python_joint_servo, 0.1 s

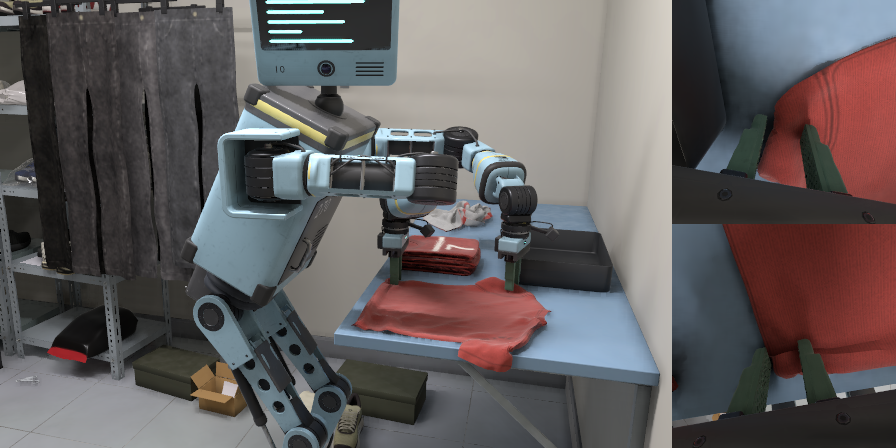R joints 117 0 -109 120 81 -73 120, 273 46 840, 2 0 -100, 2 -100 0, 28. L joints 117 18 -108 80 94 -72 46, 556 82 843, 0 -1 -100, -26 -97 1, 33. Torso joints 413. Base. Camera 567 -1427 1361, -29 93 -25, 96 29 0
right.servo_j([2.050, -0.008, -1.902, 2.087, 1.409, -1.277, 2.098])
right.gripper.move(0.028)
left.servo_j([2.043, 0.311, -1.889, 1.393, 1.645, -1.257, 0.808])
left.gripper.move(0.033)
torso.move(0.413)
base.move(0.000, 0.000, 0.000)

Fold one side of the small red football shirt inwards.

right.servo_j([2.048, -0.008, -1.903, 2.086, 1.407, -1.276, 2.098])
left.servo_j([2.037, 0.310, -1.890, 1.390, 1.641, -1.253, 0.808])
